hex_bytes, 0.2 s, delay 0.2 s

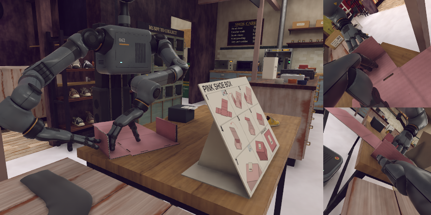R -312 319 674, 13 99 8, 82 -16 55, 31, tips 58 103 74, 33 140 100, 6 161 90, -22 144 97. L -140 301 795, 0 100 0, 82 0 57, 96, tips 17 13 122, 29 -105 124, 6 -109 124, -18 -107 121. Base. Camera 1119, 0 20 98, 100 -1 0

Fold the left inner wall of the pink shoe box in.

8077267818A68087FEACA8008008008008008008007E68248008008008067FB7FE800800800000800800800800800800800800800800800800800800800
